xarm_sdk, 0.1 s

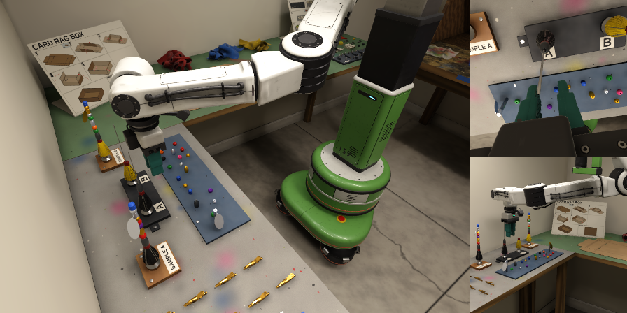R 920 44 984, 1 0 -100, 0 -100 0, 24. Base. Camera 1029 573 1447, -42 -63 -65, -84 55 0
arm.set_servo_cartesian([920.0, 44.1, 983.8, -179.8, -0.4, -0.1])
arm.set_gripper_position(221)
base.move(0.0, 0.0, 0.0)

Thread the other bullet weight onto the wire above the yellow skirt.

arm.set_servo_cartesian([875.6, 61.7, 961.3, -179.9, -0.1, -0.1])
base.move(-0.1, 0.1, 0.0)
